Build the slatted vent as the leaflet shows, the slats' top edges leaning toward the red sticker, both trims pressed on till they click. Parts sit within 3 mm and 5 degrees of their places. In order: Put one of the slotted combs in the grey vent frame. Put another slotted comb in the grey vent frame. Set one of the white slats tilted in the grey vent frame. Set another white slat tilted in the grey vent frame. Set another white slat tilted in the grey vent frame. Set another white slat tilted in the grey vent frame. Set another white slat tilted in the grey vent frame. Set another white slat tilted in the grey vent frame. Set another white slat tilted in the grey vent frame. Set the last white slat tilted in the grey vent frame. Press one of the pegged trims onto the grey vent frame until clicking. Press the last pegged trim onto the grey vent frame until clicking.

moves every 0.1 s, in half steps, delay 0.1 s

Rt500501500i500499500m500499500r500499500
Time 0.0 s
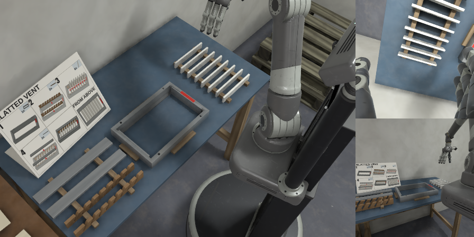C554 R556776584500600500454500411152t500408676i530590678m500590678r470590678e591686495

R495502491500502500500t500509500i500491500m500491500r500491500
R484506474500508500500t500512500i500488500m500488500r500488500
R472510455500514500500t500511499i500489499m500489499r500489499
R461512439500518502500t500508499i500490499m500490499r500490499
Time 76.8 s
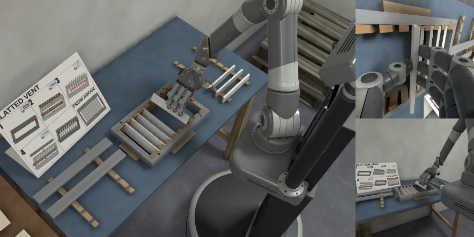C554 R515825498459574447450433446003t500486675i530512678m500512677r470512678e588691503

R495514493
R495514493502500500500
R495512495
R494510499500502498500
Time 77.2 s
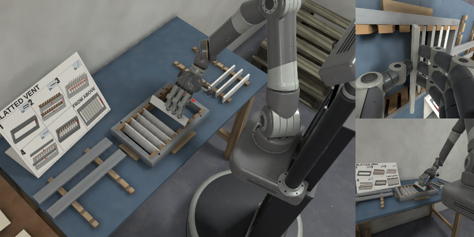C554 R513828496459575448450434445003t500486675i530512678m500512677r470512678e587693505

R492508501
R494506501
R497506496
R499508496502500502500
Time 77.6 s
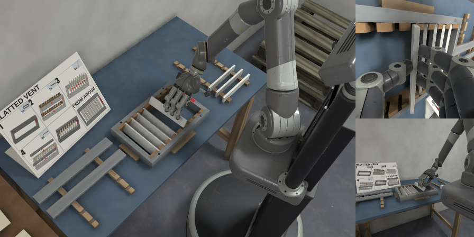C554 R512829496459575448449434445003t500486675i530512678m500512677r470512678e586694506

R497510496
R495516493503502504500
R492522487
R492524485503502504500
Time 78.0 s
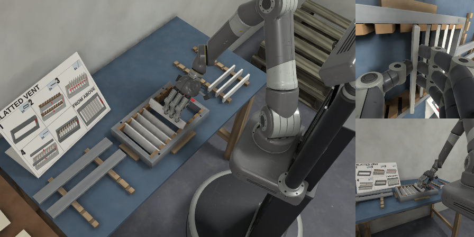C554 R511833494457575449450434445003t500486675i530512678m500512677r470512678e586696509

R490524487
R493518491
R495512495
R497506496
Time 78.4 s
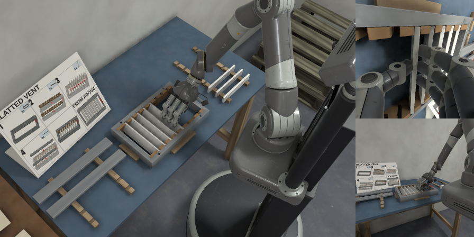C554 R509837492456575450450433444003t500486675i530512678m500512677r470512678e585699512

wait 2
Rt500520490i500488495m500489495r500488495
Rt500507497i500496498m500496498r500496498
R500498500t500499500i500501500m500501500r500501500
Rt500498500i500502500m500502500r500502500
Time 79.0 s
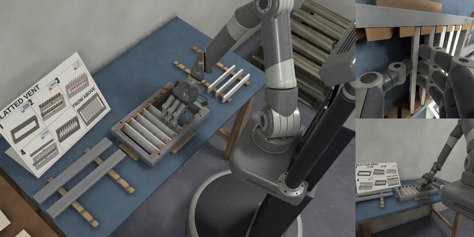C554 R509837492456575450450434444005t500485675i530513678m500513678r470513678e585699512

Rt500497500i500503500m500503500r500503500
Rt500497500i500503500m500503500r500503500
hold
Rr500502500
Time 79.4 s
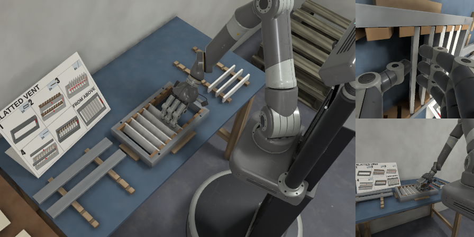C554 R509837492456575450450433444012t500481675i530516678m500516678r470516678e585699512

Ri500502500m500502500r500502500
Rt500499500i500502500r500502500
hold
Rt500499500
R502498502
R507484507m500501500
R514468514500502500500
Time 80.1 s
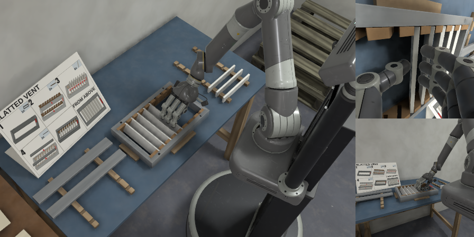C554 R510836493456575450450433444015t500480676i530518678m500518678r470518678e586698511

R526454527501508496500
R536450540501516492500
R545466550500530486500
R552484556499542480500
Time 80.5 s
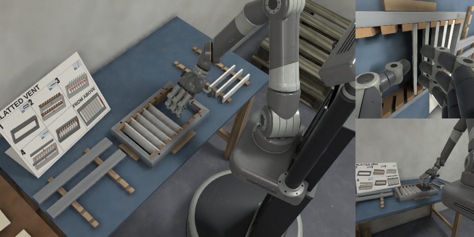C554 R518827501454578458439438451016t500480676i530518678m500519678r470518678e591689499

R554492557499548478500
R554494557501548478500
R554492555501548478500
R552492558503546477500
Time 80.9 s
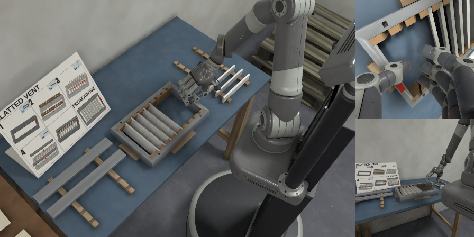C554 R528825513455585472418448475016t500480676i530518678m500519678r470518678e593684491

R552492558503546477500
R552492558501548478500
R552494556501548478500
R552494558503546475500
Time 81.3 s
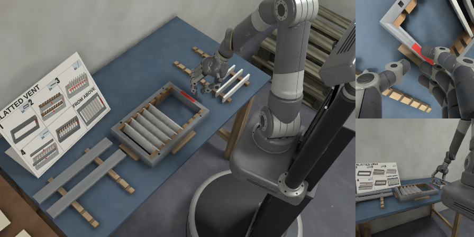C554 R542823527464593490407465513016t500480676i530518678m500519678r470518678e592679481

R550492558503546475500
R550492558503548477500
R552494560503548477500
R550494558501546478500
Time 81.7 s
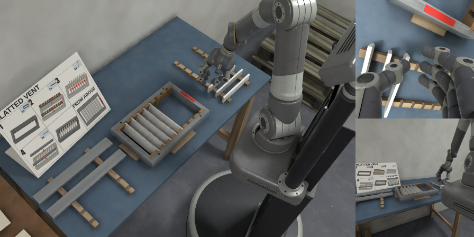C554 R554822541479598502413480546016t500480676i530518678m500519678r470518678e590679479

R543504551501540478500
R534514544502532482500
R520526526502520488500
R507532509
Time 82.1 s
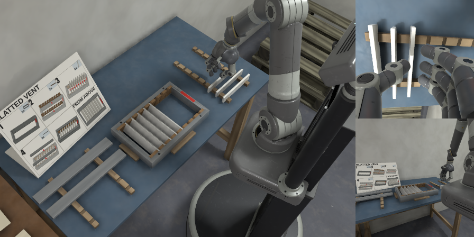C554 R562825550492599506426490566016t500480676i530518678m500519678r470518678e584681483

R502526502
R500514500500500500500
hold
hold
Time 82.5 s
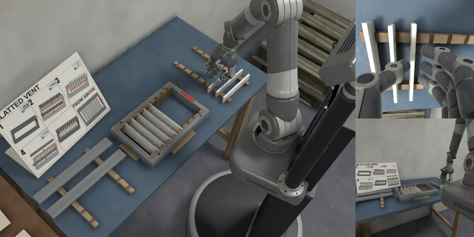C554 R563828550493600506426490567016t500480676i530518678m500519678r470518678e583682486

R500516498
R500530498
R498532500
R500528500
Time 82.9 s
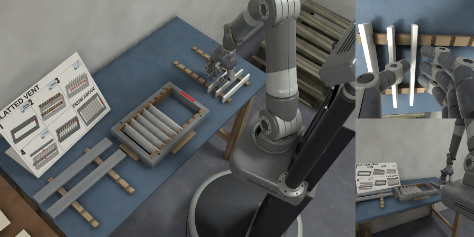C554 R562833550493600506426490567016t500480676i530518678m500519678r470518678e582684489

R500522498
R500514500
R500506500
hold
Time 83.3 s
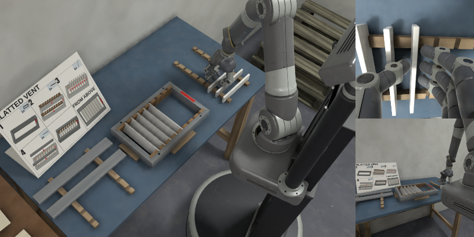C554 R562837550493600506426490567016t500480676i530518678m500519678r470518678e581686492

hold
Rt500503500i500495500m500496500r500496500
Rt500504500r500495500
Ri500495500m500496500r500495500
Rt500504500i500494500m500496500r500495500
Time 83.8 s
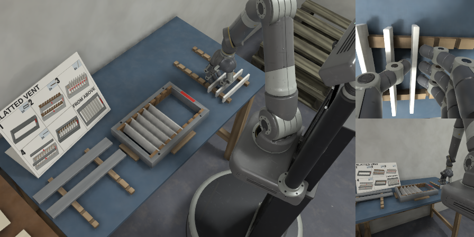C554 R562837550493600506426490567010t500482676i530514678m500516678r470515678e581686492

Rt500504500i500494500m500496500r500495500
Rt500499500i500499499m500496500r500499499
Ri500500499m500495500r500500499
Rt500506497i500495498m500498499r500496498
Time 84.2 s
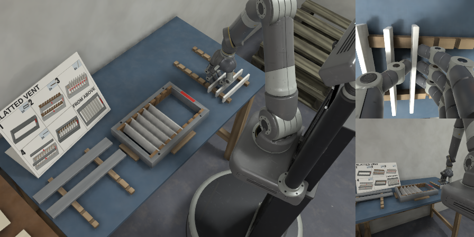C554 R562837550493600507426490567007t500482676i530512679m500512678r470512678e581686492

Rt500519493i500489497m500494497r500490497
Rt500528486i500484494m500489494r500484494
Rt500530484i500483492m500486493r500483493
hold
